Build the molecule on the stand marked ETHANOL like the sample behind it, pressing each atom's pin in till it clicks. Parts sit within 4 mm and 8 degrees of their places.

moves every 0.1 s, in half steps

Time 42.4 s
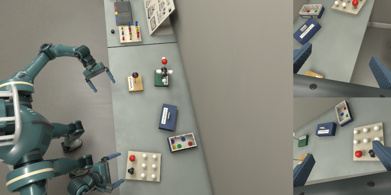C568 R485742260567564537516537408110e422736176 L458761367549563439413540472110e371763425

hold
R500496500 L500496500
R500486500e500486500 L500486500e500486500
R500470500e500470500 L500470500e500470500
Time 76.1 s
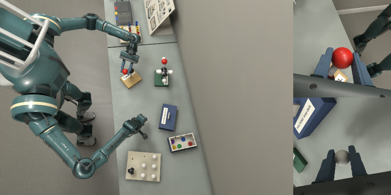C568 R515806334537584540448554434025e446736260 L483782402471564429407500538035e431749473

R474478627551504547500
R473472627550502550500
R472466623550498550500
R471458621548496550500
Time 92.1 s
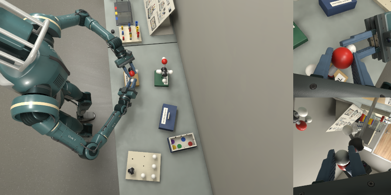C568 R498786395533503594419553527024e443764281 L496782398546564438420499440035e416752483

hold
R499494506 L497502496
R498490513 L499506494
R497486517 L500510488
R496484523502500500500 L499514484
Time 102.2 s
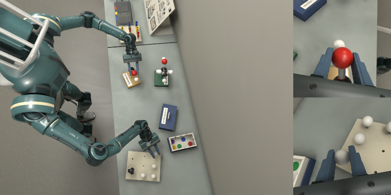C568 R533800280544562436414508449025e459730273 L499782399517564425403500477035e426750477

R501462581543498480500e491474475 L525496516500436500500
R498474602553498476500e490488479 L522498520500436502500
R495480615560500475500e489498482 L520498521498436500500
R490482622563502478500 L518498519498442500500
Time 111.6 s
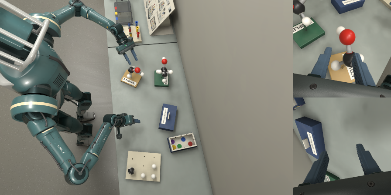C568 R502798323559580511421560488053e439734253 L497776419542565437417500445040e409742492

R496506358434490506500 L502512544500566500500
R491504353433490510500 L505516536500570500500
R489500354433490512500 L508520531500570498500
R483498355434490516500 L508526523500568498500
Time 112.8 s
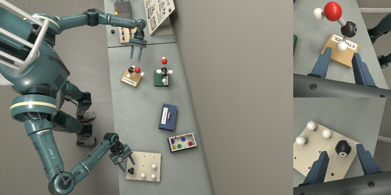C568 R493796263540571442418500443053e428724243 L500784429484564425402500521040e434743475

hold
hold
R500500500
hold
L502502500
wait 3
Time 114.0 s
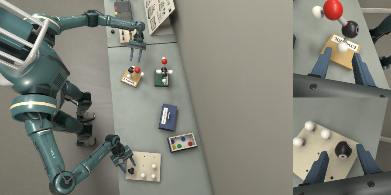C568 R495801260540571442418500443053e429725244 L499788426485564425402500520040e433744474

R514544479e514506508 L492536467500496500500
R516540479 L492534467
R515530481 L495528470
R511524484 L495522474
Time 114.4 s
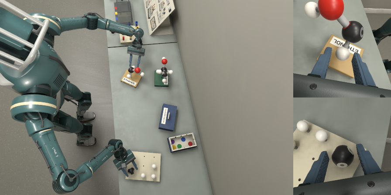C568 R498808256540571442418500443053e431726245 L498795420486564425402500519040e432748473

R508518488 L497514482
R505510493 L498510488
R502504498
L500502498
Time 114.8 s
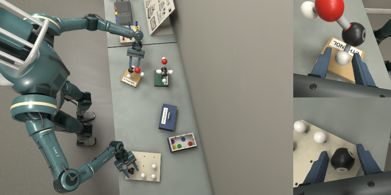C568 R499810255540571442418500443053e432727246 L497797417486564425402500519040e432750472

hold
R500500500
hold
L498500500
R500500500500500500484 L498500500500500500460
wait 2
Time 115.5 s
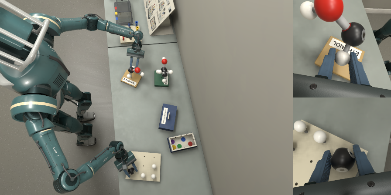C568 R499810255540571442418500443038e432727246 L497797417486564425402500519025e432750472

hold
R500500500500500500497
R500494500
R500488500
R500470502500500500496
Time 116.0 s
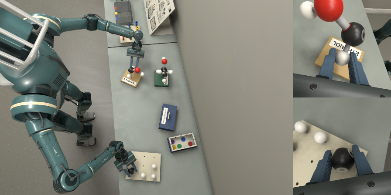C568 R499809255540571442418500443038e431727246 L497797417486564425402500519024e432750472

R501454504502500500509
R503444518509504496500
R505444536517510491500
R504456566530518486500
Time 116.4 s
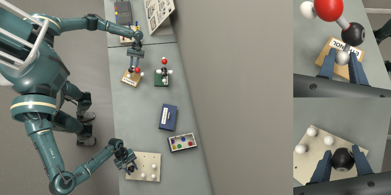C568 R499799259541573445417506445038e429723244 L497797417486564425402500519024e432750472

R504472589540526485500
R502486609550532483500
R497492618554538484500
R492494621555542488500e532510521
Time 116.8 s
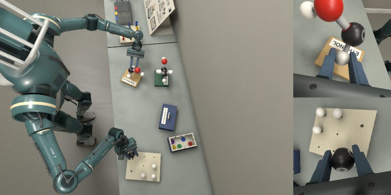C568 R499795280540584462409531471038e432724246 L497797417486564425402500519024e432750472

R488492622553544490500e535512524
R484490621550546495500e538514528
R477490618549548499500
R477486616547550502500
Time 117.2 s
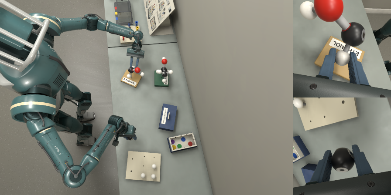C568 R496793305535592482408538514038e440727251 L497797417486564425402500519024e432750472

R474484615545552504500
R474482613544556506500
R472482611542556507500
R473482609540558509500e535524544
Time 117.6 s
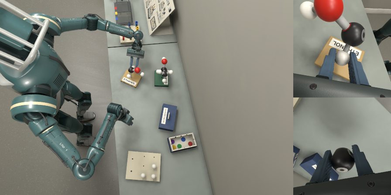C568 R491789328528596500422523558038e447733259 L497797417486564425402500519024e432750472

R473482607538558509500
R476480602534560510500
R476480602534560510500
R482480601534562510500
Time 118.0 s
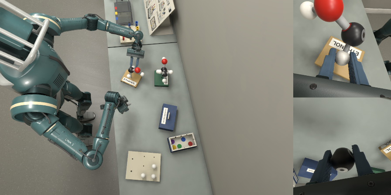C568 R485785350525596514453499588038e454739270 L497797417486564425402500519024e432750472

R483480597532562510500
R485480594532562510500
R486480592532562508500e519530568
R490480589532562506500
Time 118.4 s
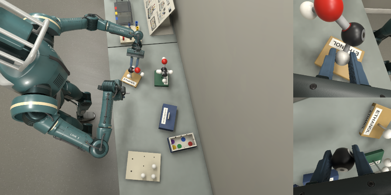C568 R482781370527593525495476597038e458747284 L497797417486564425402500519024e432750472

R494478589532562506500
R497480586532562506500
R499480584533562504500
R500478577535562502500
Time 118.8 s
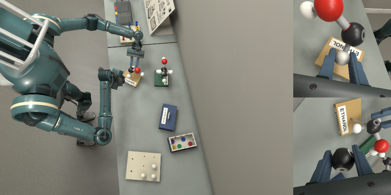C568 R482776388536588532537456582038e459754300 L497797417486564425402500519024e432750472

R500476575535560502500
R500478567533554500500
R500480557528546499500e488518559
R501486538520534500500e491510540
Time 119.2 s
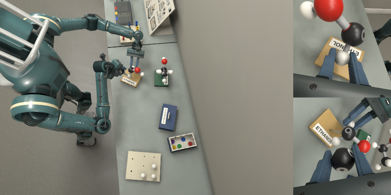C568 R481772402548580535563440549038e456760314 L497797417486564425402500519024e432750472

R500490524514522499500
hold
R499498504
R500500500500500500500
hold
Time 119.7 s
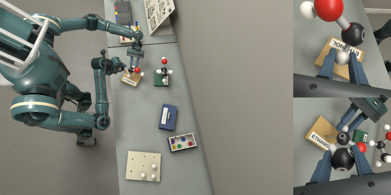C568 R482771405552578535568437539038e455760318 L497797417486564425402500519024e432750472

R500500502500500500490
R500506512
R497512527
R494520544
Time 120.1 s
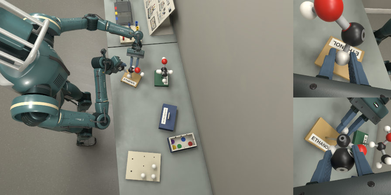C568 R481772407552578535568437539037e455761320 L497797417486564425402500519024e432750472

R494524556
R496528556e493498542
R498528547
R505522528
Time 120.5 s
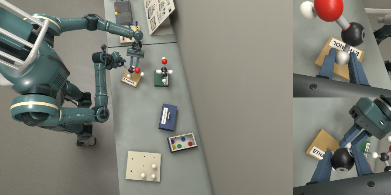C568 R481777418552578535568438539037e453761329 L497797417486564425402500519024e432750472

R508518511
R509512502
R508512501
R510512500
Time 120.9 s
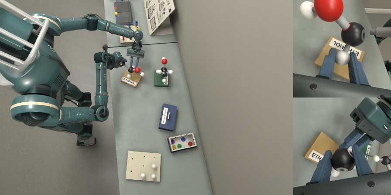C568 R482780420552578535568437539037e452761329 L497797417486564425402500519024e432750472

R510512500
R510510498
R510508498
hold
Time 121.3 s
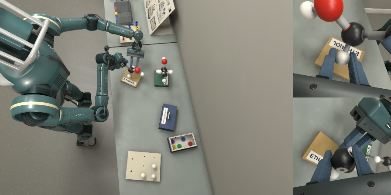C568 R484782420552578536567437539037e452762329 L497797417486564425402500519024e432750472

R504504497500500502500
hold
hold
R504506497 L496502503
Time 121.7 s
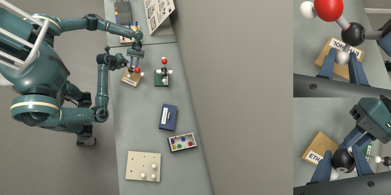C568 R485783420551578536568437539037e452762328 L497797417486564425402500519024e432750472

R509510494 L492504503
R515512491 L489504504
R519516490 L485506505
R524520487 L483506505500502502500
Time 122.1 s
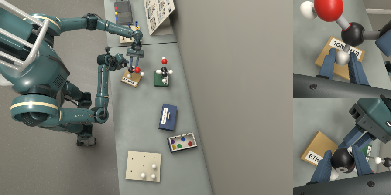C568 R485783419551578537567437539037e452762327 L497797418487564424401501517024e431750473

R526522485 L479506506
R528522485
hold
hold
R532524484 L479508506
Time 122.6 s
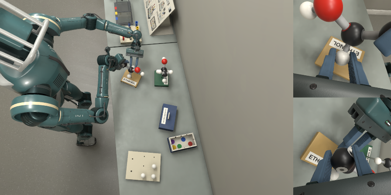C568 R485783419550578538567437539037e452762327 L496797418489564424401501515024e430750473

R534526484 L477508508
R534526484
hold
hold
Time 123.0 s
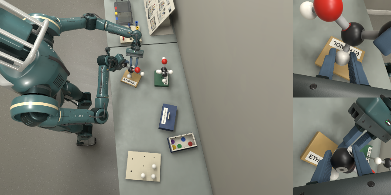C568 R485783419550578539567437539037e452762326 L496797418489564424401501515024e430750474

R526520487 L483506505
R521516490 L487506504
R511510494e505494503 L492504501
R504504499 L498504500
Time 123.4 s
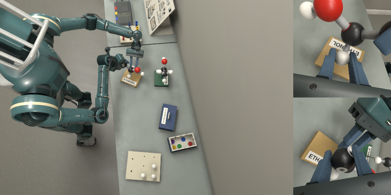C568 R485783419551578537567437539037e452762327 L496797418488564424401501516024e430750473

R500500500 L500502500
R496498503 L502502500
L502502498
R496498501
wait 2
R498498500
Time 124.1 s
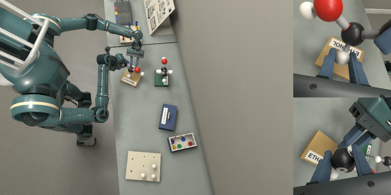C568 R485783419552578536567437539037e453762328 L497797418486564424402500518024e431750472

R500500502498500502516
hold
hold
hold
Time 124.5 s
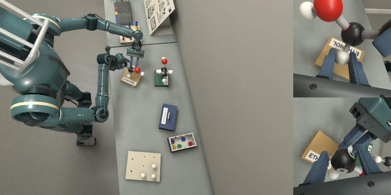C568 R485783420551578535568438539053e453761328 L497796418486564425402500518024e431750472

hold
hold
R497494496
R491484494
R483472485
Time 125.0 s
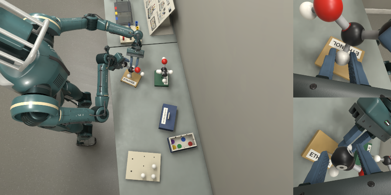C568 R484781419551578535568438539053e453761328 L497796418486564425402500518024e431750472

R479464475500502502487
R486464458503504506500
R495470438504508511500e506502456 L500502498500500500516
R512484412506512519500e504506434
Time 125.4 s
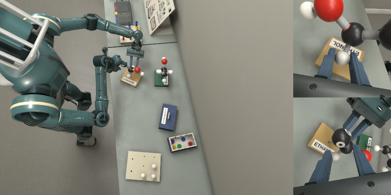C568 R481775411549580536572440536040e454762323 L497797418486564425402500518027e431750472

R528494395509518525500e497510417
R537506381509522527500e489514406
R536510375509522527500e482512404 L500498500
R535512371509524525500e474510401 L501494506
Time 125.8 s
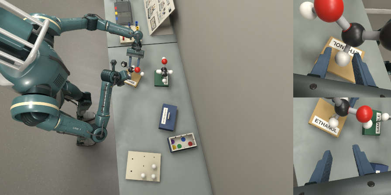C568 R489775384538586535587454519040e452764304 L497797418486564425402500518040e431750472

R533512372508524523500e468506404 L503486514
R529514373508526519500e463502407 L503474528500498500500
R529516371509528517500e456500406 L501462540500492500512
R527518369509530515500e448496408 L488444543500478500500
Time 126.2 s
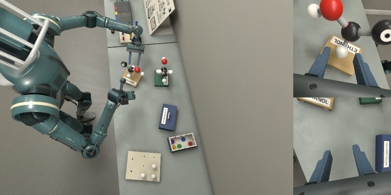C568 R495778357532588534594466499040e444765284 L497790424489564424401500514049e430747475

R525518371508530511500e446492414 L470436538500460500500
R523518380509530506500e441490421 L454436525500446500500
R522520388509530506500e443488431 L443440510500440500500
R524524386511532504500 L440446495500438500500
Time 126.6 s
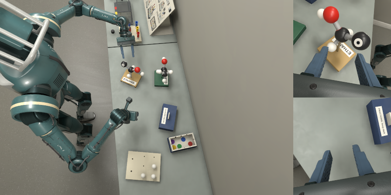C568 R500782332535588533593472477040e432763268 L487778428519565427403501475052e409742492

R524528376513534502500 L438450485498434500500
R521530372514538499500 L447462477496444501500
R521530370516540497500 L463474478496460501500
R521532370518540497500 L481486485498478500500
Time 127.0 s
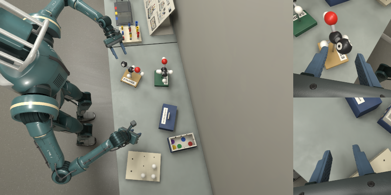C568 R504787306544584533583476450040e417760256 L478771425543565437418500443052e392731501

R519532370521542494500
R515532371523544492500
R513534370524544489500
R509534370526544487500
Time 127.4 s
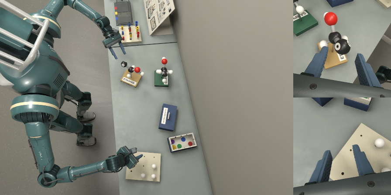C568 R507794279559575531562483423040e402760252 L477770424545564438419500442052e391730501

R504532369528544487500
R498528380530542486500 L500500498
R497526393528538487500
R495520418522530488500e482516515
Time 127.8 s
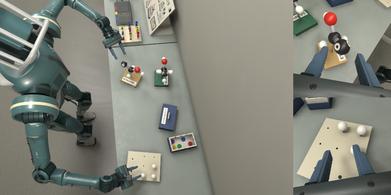C568 R507799255574562527537496407040e393765256 L477770424544564438419500442052e392730501

R496512446515520491500e492510510
R499506470508510497500
hold
hold
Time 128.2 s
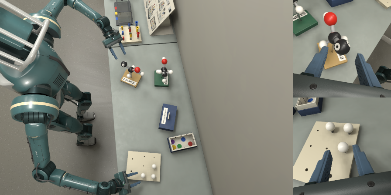C568 R507801249577559525531500405040e392766258 L477770424544564438419500442052e392730501

R500500502500500500500
hold
R502504502 L502504498
R507510503 L505510493
R516522507 L510520486
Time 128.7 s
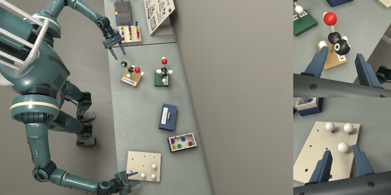C568 R507801250577559525531500405040e393767258 L478771423544564438419500442052e392731501

R526534509 L514532479
R530538511 L516536475
R530536511 L517534472
R528530511 L516530475
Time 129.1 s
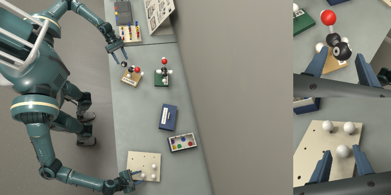C568 R513809252577559525531500405040e399769261 L481778419544564438419500442052e397737498

R524524508 L514524479
R517516505 L512516486
R511510504 L508510490
R507506503 L503506493
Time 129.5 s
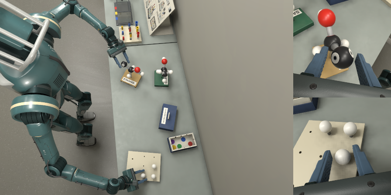C568 R517812253577559525531500405040e404770263 L483782415544564438419500442052e400741496

hold
hold
L500500500
R498500500500498500485 L500500500500500500460
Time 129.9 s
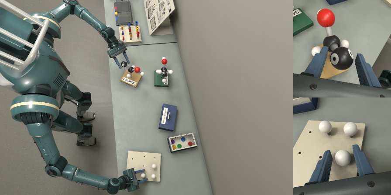C568 R517813253577559525531500405038e404771263 L483782415544564438419500442051e400741496

L500500500500500500460
R500500498500500500500 L500500500500500500460
L500500500500500500461
R500500500500500500497
hold
R500500500500500500496
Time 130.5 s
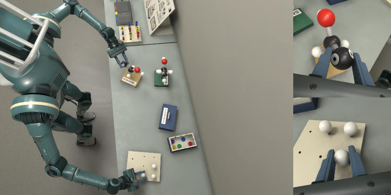C568 R517813253577559525531500405025e404771263 L483782415544564438419500442037e400741496

R500496500500500500509
R500492500 L500498498500498500500
R500478500 L499498496500490500500
R502462500 L499498494500480500500
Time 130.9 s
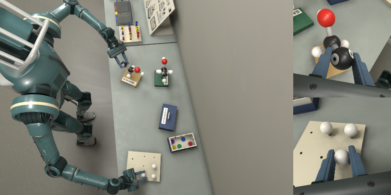C568 R517811253577559525531500405026e404770262 L483782414546564439420500440037e400741496

R504442511497496496500 L499498492500472500500
R507428527492490491500 L500500490500466500500
R512426555487480484500 L500500490500468500500
R517430582481470475500 L501500494498476500500
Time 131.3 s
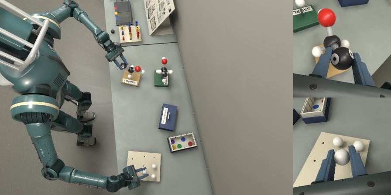C568 R519797259578556528538493408026e402768260 L483782412557565450434500425038e399746494

R520438606476464468500e499506506 L502500498498486498500
R518442621471460463500
R513444628470460459500
R508444631470462457500
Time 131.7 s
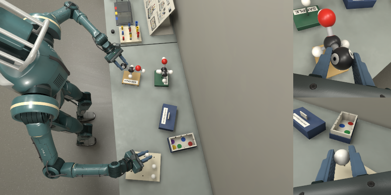C568 R522786279581544538554468422026e402770262 L483782412561564453439500421038e399748493

R500444630469464455500
R494446631469466453500
R487450630469468451500
R481454630469472451500e506516521
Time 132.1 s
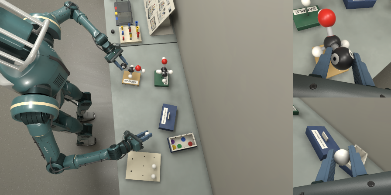C568 R521774310582525552553431450026e403774268 L483782412561564453439500421038e399748493

R473460631470474449500
R465466630470476449500
R457472630472480448500
R450480627474482448500
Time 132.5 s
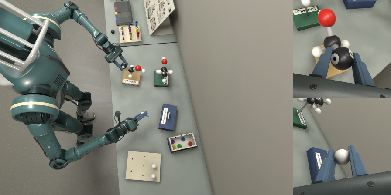C568 R516767333579510560532409473026e404778273 L483782412561564453439500421038e399748493

R444490624476484449500
R439498621476488449500
R432510616479490451500
R425520611481492453500
